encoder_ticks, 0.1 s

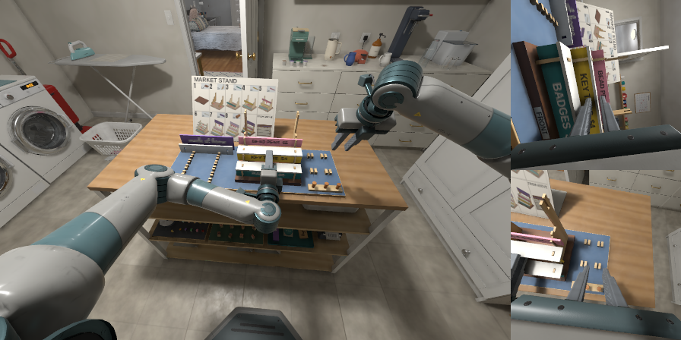R joints 83 48 -67 119 -110 99 65, 632 -248 1026, 43 -1 -90, -1 -100 0, 32. L joints 65 15 -101 118 -28 -105 4, 649 -11 952, 100 -1 -2, 2 0 100, 20. Torso joints 663. Base. Head 4 45. Camera 137 4 1391, 70 5 -71, 7 -100 0
2992,2590,1290,3400,795,3172,2792,32,2789,2224,897,3388,1731,854,2093,20,663,0,0,2048,2094,2559

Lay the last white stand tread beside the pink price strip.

2993,2590,1290,3400,795,3172,2793,32,2785,2237,926,3440,1770,832,2061,20,663,0,0,2048,2094,2559
